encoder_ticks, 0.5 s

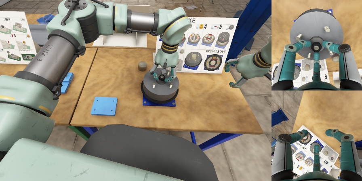R joints 86 58 -80 111 -145 104 93, 552 -327 165, 41 -9 -91, -26 94 -21, 56, tips 0 -36 146, 31 18 146, -31 18 147. L joints 97 9 -98 85 -114 100 161, 509 -18 135, 0 0 -100, -44 90 0, 37, tips 0 27 146, 23 -13 147, -23 -13 146. Torso joints 398. Base. Head 13 54. Camera 98 14 563, 57 13 -81, 22 -97 0
3025,2702,1134,3314,396,3227,3103,56,0,-36,146,31,18,146,-31,18,147,3152,2148,929,3014,756,3188,3876,37,0,27,146,23,-13,147,-23,-13,146,398,0,0,2048,2194,2660

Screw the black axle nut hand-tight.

3025,2702,1134,3314,396,3227,3103,56,0,-36,146,31,18,146,-31,18,146,3154,2150,926,3016,760,3186,3852,22,0,18,146,18,-10,147,-16,-10,146,398,0,0,2048,2195,2660
